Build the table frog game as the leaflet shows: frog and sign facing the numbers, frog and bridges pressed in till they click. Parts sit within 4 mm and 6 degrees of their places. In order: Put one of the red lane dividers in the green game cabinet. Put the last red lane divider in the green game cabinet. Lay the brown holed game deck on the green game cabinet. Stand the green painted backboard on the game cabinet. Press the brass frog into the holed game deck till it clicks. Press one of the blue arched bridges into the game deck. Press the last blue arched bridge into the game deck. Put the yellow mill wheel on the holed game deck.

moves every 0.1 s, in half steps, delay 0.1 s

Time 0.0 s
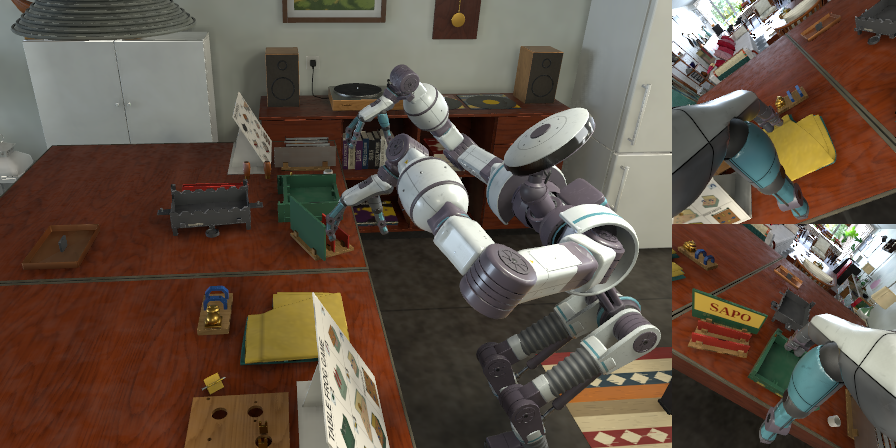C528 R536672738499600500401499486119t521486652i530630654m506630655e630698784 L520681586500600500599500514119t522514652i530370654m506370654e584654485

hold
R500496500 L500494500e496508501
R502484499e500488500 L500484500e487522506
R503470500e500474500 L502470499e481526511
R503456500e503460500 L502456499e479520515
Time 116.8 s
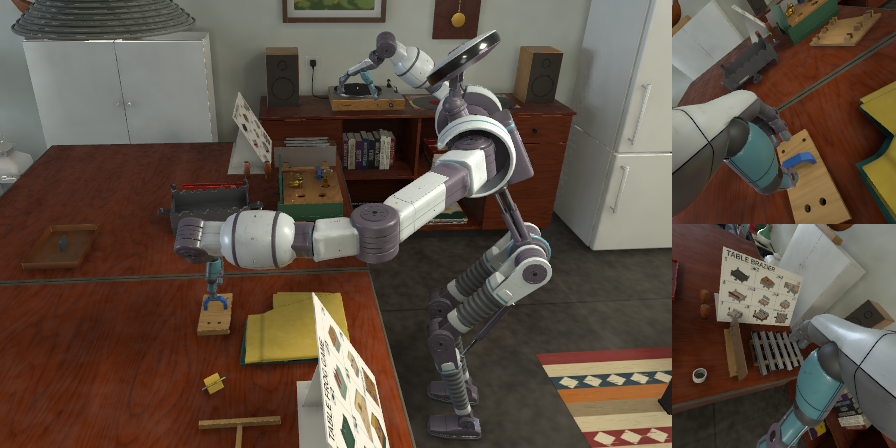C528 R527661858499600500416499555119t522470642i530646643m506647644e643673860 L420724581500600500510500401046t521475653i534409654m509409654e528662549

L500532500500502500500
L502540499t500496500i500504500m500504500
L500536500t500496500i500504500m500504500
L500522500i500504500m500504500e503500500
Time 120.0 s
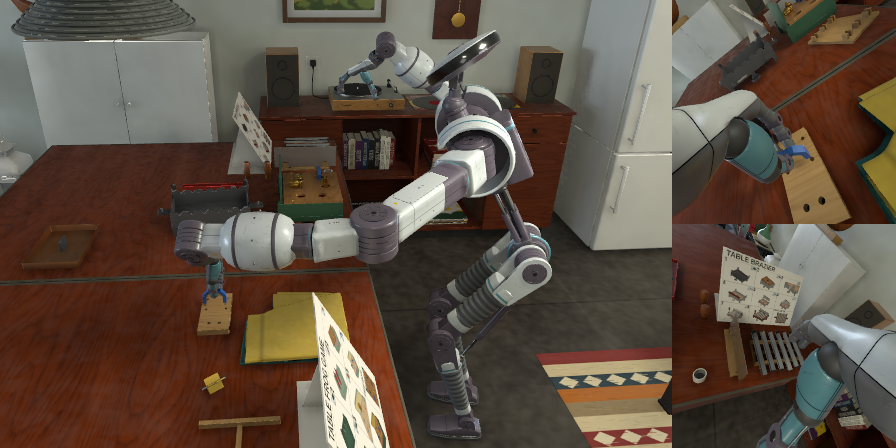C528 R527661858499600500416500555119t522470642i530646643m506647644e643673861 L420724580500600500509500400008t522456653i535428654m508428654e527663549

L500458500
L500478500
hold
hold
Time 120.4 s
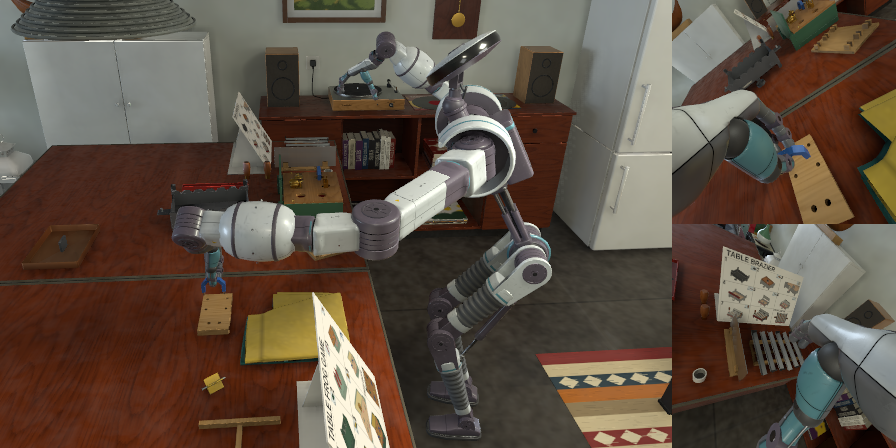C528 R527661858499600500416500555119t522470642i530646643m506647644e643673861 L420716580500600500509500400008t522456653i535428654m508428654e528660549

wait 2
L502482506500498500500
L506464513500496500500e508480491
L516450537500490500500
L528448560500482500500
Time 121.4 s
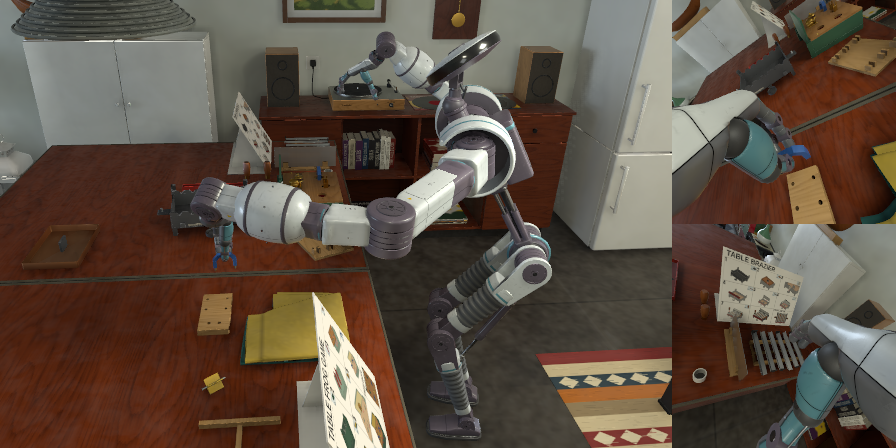C528 R527661858499600500416500555119t522470642i530646643m506647644e643673861 L428704598500600499526499404008t522456653i535428654m508428654e536655542

L558490626503464500500
L560494628504466502500
L560498628504466502500e507494496
L560500628503464500500e493490504
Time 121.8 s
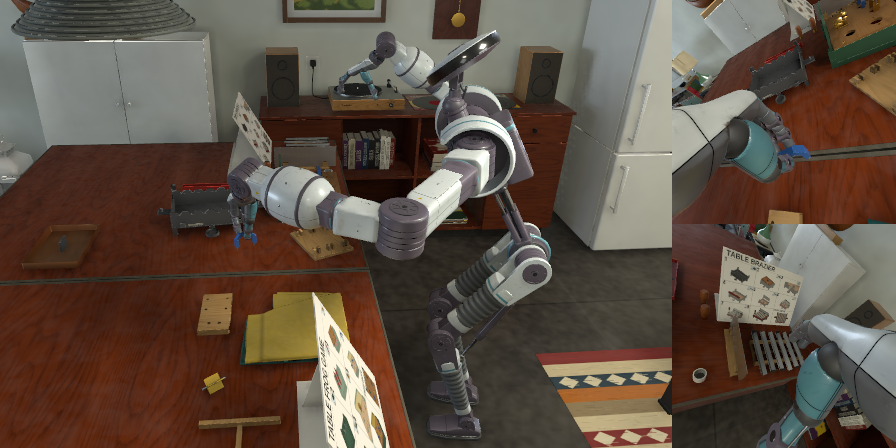C528 R527661858499600500416500555119t522470642i530646643m506647644e643673861 L439701624500600499550500413008t522456653i535428654m508428654e542653538

L560500628503464500500e481492511
L560504628503466500500e467498520
L557494628503466503500
L560502628501466502500
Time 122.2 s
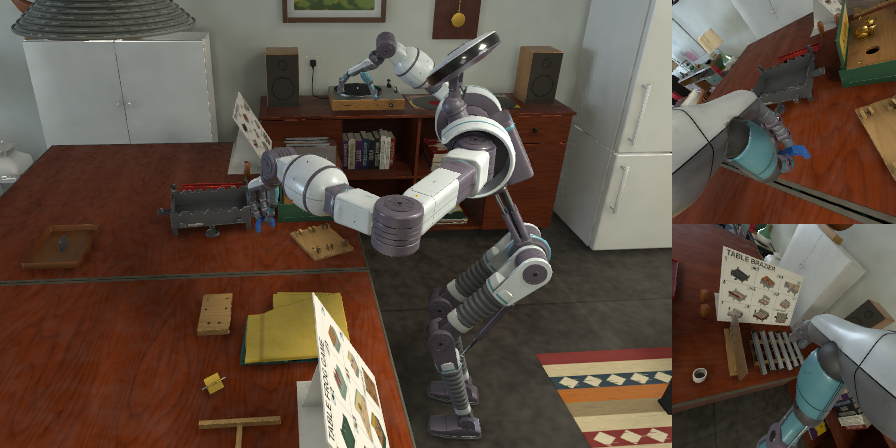C528 R527661858499600500416499555119t522470642i530646643m506647644e642673861 L451701649499600501570501428007t522456653i535428654m508428654e538652540

L558500626501464502500
L558500626500464500500e413500577
L558500626500464500500e407496591
L560500628500466500500e401496609
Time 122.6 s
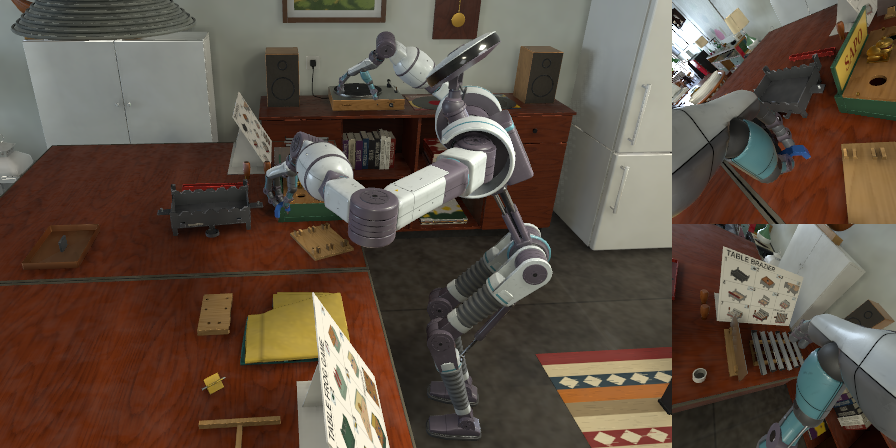C528 R527661858500600500416500555119t522470642i530646643m506647644e642673861 L462701675498600501585502448007t522456653i535428654m508428654e524652552

L560502628500466500500e400500626
L560502628500464500500e399500647
L558502626498464501500e405498663
L558508626498464501500e416500675
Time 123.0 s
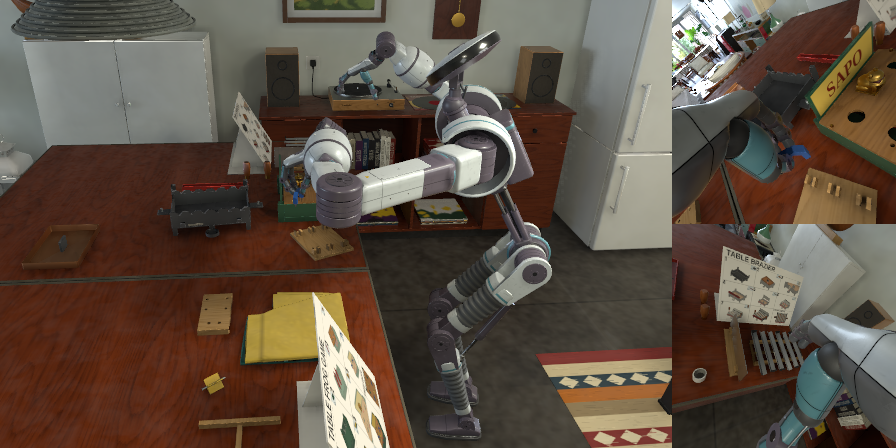C528 R527661858500600500416500555119t522470642i530646643m506647644e643672861 L474701701498600501596503471007t522456653i535428654m508428654e503652577

L558508626498466501500e430502686
L559512624499466498500e446484686
L553520608497470500500e463446666
L541522588498476501500e482416642
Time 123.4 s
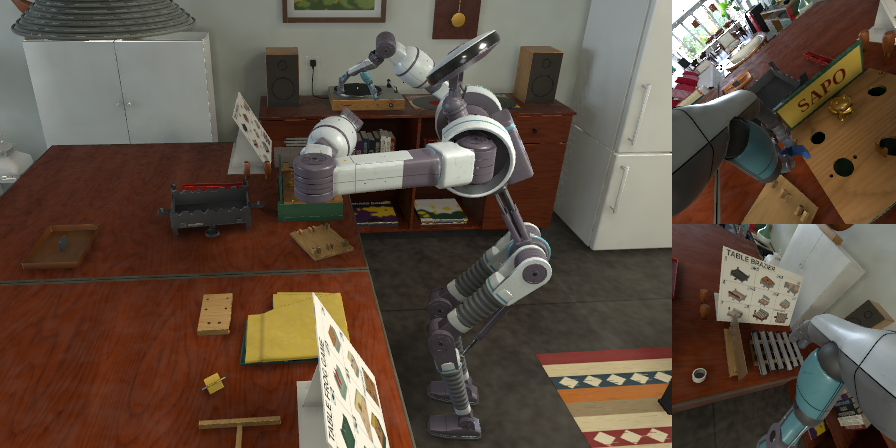C528 R527661858500600500416500555119t522470642i530646643m506647644e643672861 L485703726497600501600503495007t522456653i535428654m508428654e488651612

L527526559498484501500e495426602
L516524534500490500500e498468559
L508516512e500496524
hold
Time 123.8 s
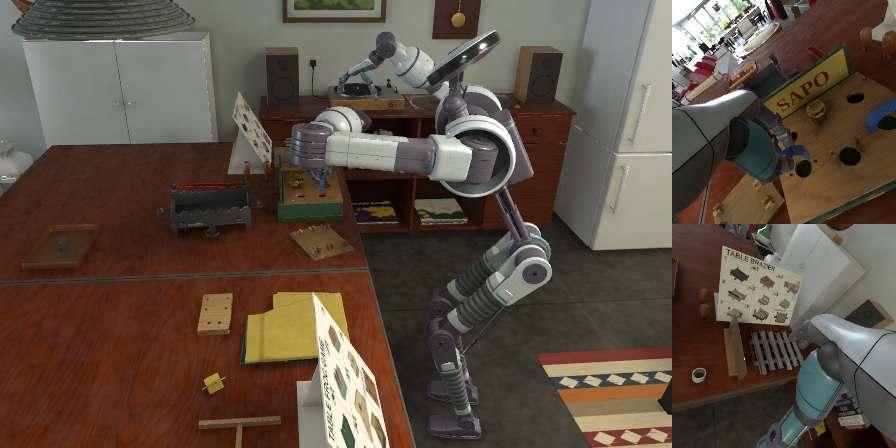C528 R528661859500600500416500555119t522470642i530646643m506647644e643673861 L491708740496600499600504508007t522456653i535428654m508428654e486639634

L499498498500500500500
hold
hold
L500504500
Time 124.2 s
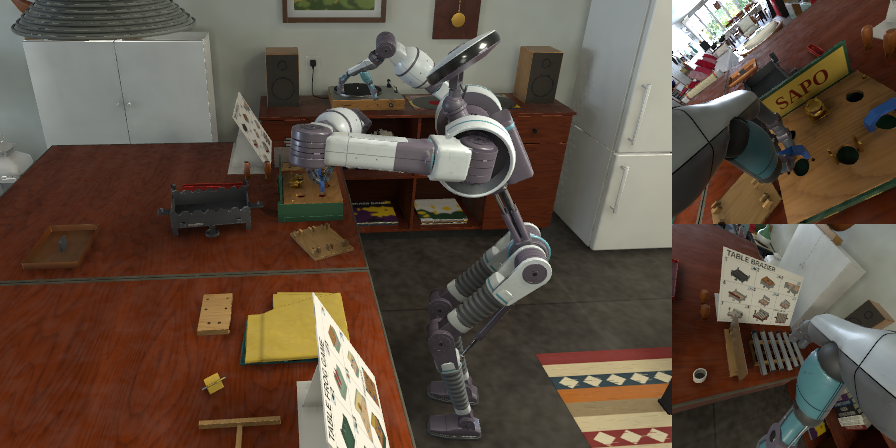C528 R527661858500600500416500555119t522470642i530646643m506647644e643673860 L491709740496600499600504509007t522456653i535428654m508428654e486639635

L500510500
L500512500
L500512500502500499500
L500512500
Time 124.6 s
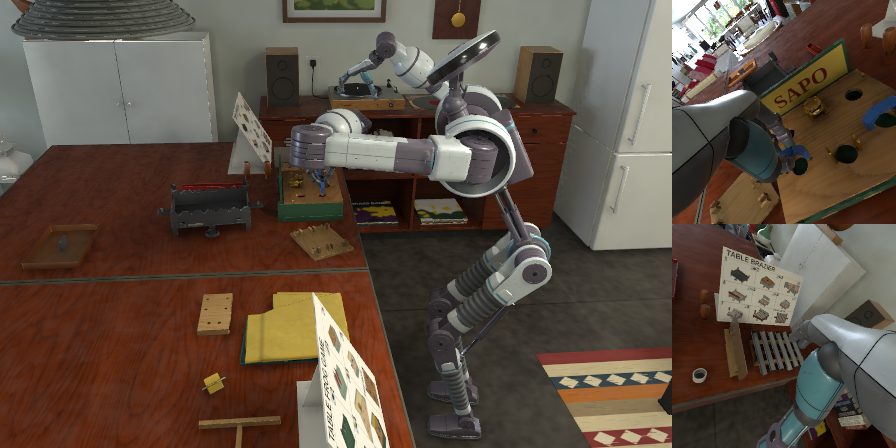C528 R527661858499600500416500555119t522470642i530646643m506647644e643673860 L491710740497600499600504509007t522456653i535428654m508428654e486640635

L500512500
L500510500
L500510500
L500510500
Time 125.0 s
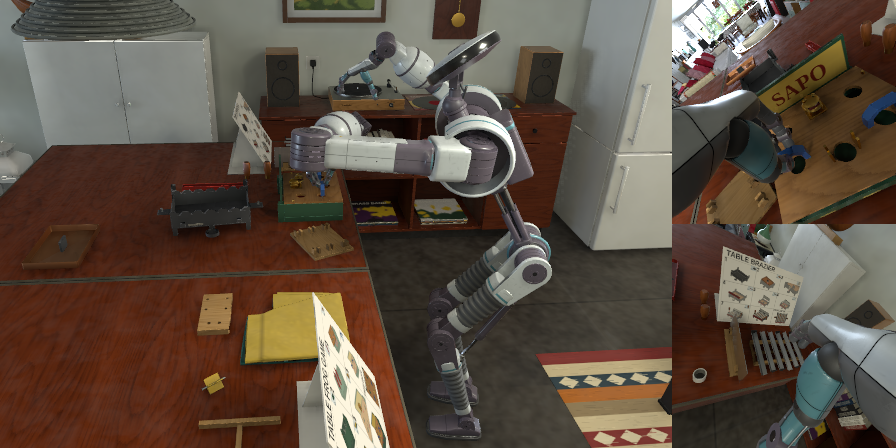C528 R527661858499600500416500555119t522470642i530646643m506647644e643673860 L491713740497600500600503509007t522456653i535428654m508428654e486642635

L500512500
L500512500
L500512500
hold
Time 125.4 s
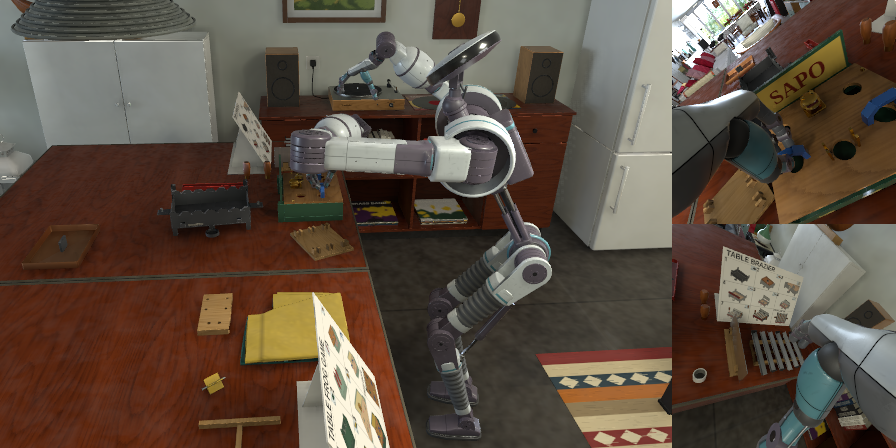C528 R527661858499600500416500555119t522470642i530646643m506647644e643673860 L491715740497600500600503509007t522456653i535428654m508428654e486643635

hold
L500500500
hold
hold
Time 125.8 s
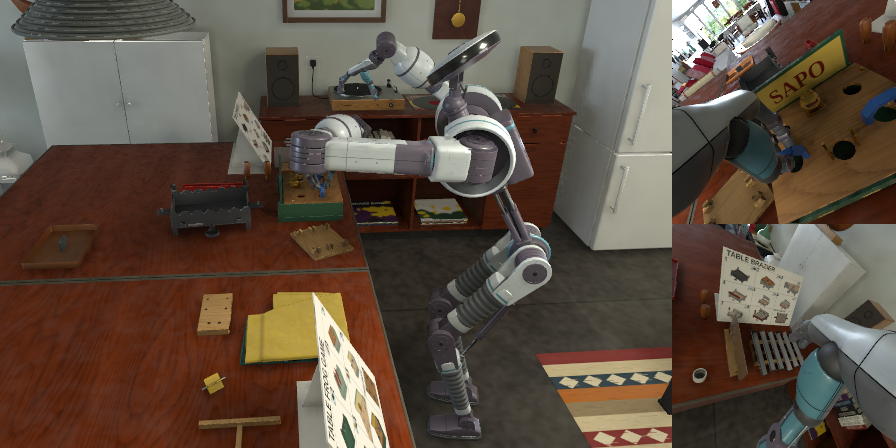C528 R527661858499600500416499555119t522470642i530646643m506647644e643673860 L491715740497600500600503509007t522456653i535428654m508428654e486644635

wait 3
L500506500
L500510500
L500514500
L500518500
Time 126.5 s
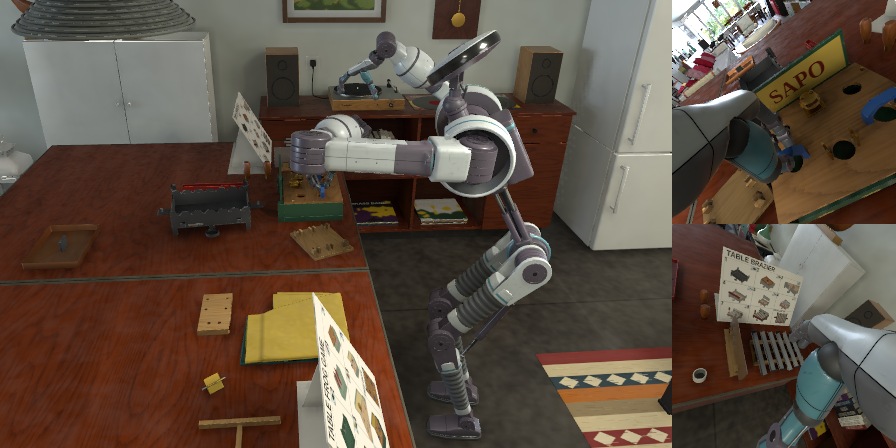C528 R527661858499600500416499555119t522470642i530646643m506647644e643673860 L491715740497600500600503509007t522456653i535428654m508428654e485644635

L500522500
L499524498
L499526498
L500526500
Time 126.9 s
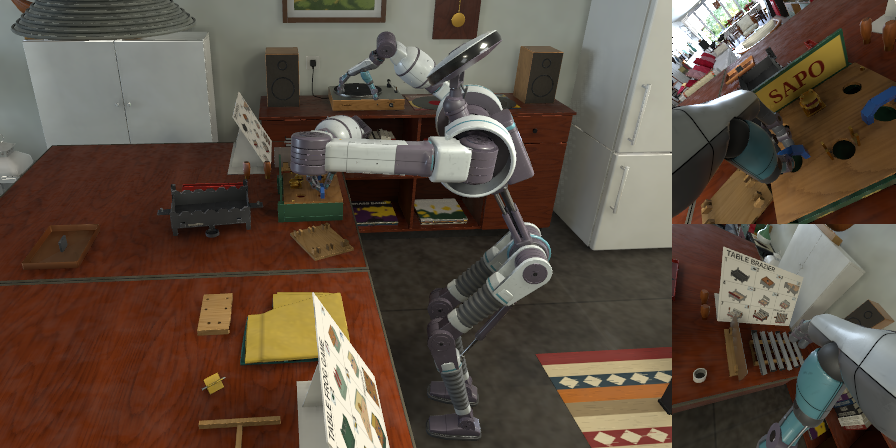C528 R528661858499600500416499555119t522470642i530646643m506647644e643673860 L491716740496600500600504509007t522456653i535428654m507428653e485645635

hold
L500524500
L500516500
L500510500
L500504500
